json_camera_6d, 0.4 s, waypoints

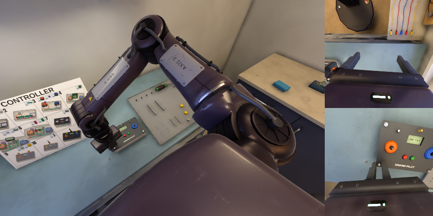R -232 189 613, 0 62 78, 65 -59 47, 15. L -398 320 278, 0 62 78, -85 41 -33, 110. Base. Head -46 52. Camera 650, 0 -62 -78
{"right": {"position": [-0.232, 0.189, 0.613], "rotation": [-0.757, -0.512, 0.405, 0.653, -0.594, 0.470], "gripper": 0.015}, "left": {"position": [-0.398, 0.320, 0.278], "rotation": [0.527, 0.665, -0.528, -0.850, 0.412, -0.329], "gripper": 0.110}, "base": [0.000, 0.000, 0.000], "head": [-0.800, 0.900]}

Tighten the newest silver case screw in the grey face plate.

{"right": {"position": [-0.232, 0.189, 0.614], "rotation": [-0.974, 0.178, -0.139, -0.226, -0.767, 0.600], "gripper": 0.015}, "left": {"position": [-0.397, 0.320, 0.278], "rotation": [0.527, 0.666, -0.528, -0.850, 0.412, -0.329], "gripper": 0.110}, "base": [0.000, 0.000, 0.000], "head": [-0.800, 0.900]}
